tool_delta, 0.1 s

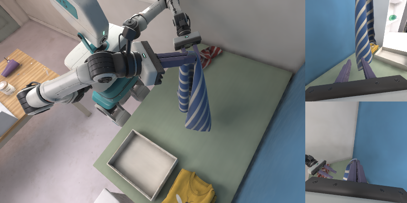R 30 418 382, 85 41 34, 37 0 -93, 2. L 68 699 573, 18 37 -91, -98 0 -20, 40. Base. Camera 1004, -17 85 50, 98 20 0

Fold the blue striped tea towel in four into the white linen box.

R500500500500500500498 L506514501499500500497 B500500500
